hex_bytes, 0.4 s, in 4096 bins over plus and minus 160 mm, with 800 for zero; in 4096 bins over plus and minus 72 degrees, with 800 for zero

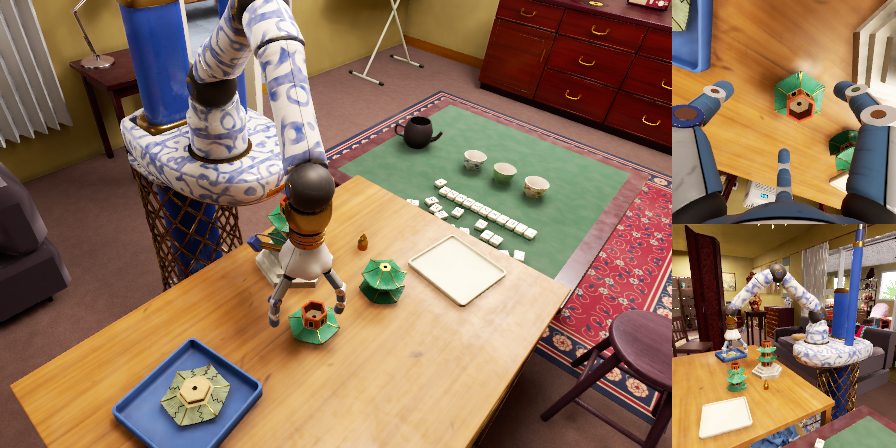R -27 649 548, -4 100 -3, 66 5 75, 121, tips 0 -69 147, 59 34 147, -59 34 147. Base. Camera 757, 3 64 76, 100 -5 0

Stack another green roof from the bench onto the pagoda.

7EB80D8DE80A7FD80D246800800800800800800800800800800800800
